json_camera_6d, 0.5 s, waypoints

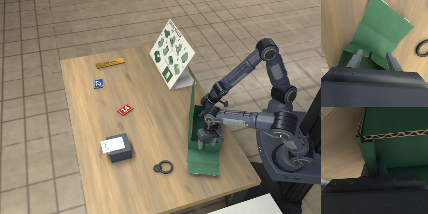R 238 36 1827, -42 61 67, -9 71 -70, 16. L 235 194 1557, -3 70 72, -94 23 -26, 64. Base. Camera 1350, 3 -70 -72
{"right": {"position": [0.238, 0.036, 1.827], "rotation": [0.903, 0.356, 0.242, -0.090, 0.706, -0.702], "gripper": 0.016}, "left": {"position": [0.235, 0.194, 1.557], "rotation": [0.343, 0.682, -0.646, -0.939, 0.227, -0.259], "gripper": 0.064}, "base": [0.000, 0.000, 0.000]}

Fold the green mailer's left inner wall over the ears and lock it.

{"right": {"position": [0.236, 0.031, 1.822], "rotation": [0.890, 0.375, 0.261, -0.096, 0.712, -0.696], "gripper": 0.016}, "left": {"position": [0.219, 0.297, 1.496], "rotation": [0.915, 0.298, -0.273, -0.401, 0.579, -0.710], "gripper": 0.064}, "base": [0.000, 0.000, -0.001]}
